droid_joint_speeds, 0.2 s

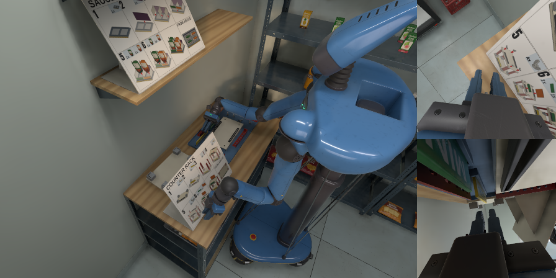R joints 4 36 51 62 -92 86, 636 -58 894, 0 88 -47, -100 0 0, 12. L joints 49 -9 143 0 -110 -5, 297 463 956, 28 32 -91, 70 -71 -4, 20. Torso joints 661. Base. Camera 52 889 1984, 35 -59 -73, -85 -52 2

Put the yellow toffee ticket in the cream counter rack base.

[0.00, 0.01, -0.09, 0.00, 0.04, -0.07, 0.88, 0.00, 0.00, 0.00, 0.00, 0.00, 0.00, 0.79, 0.000, 0.000, 0.000, 0.00]
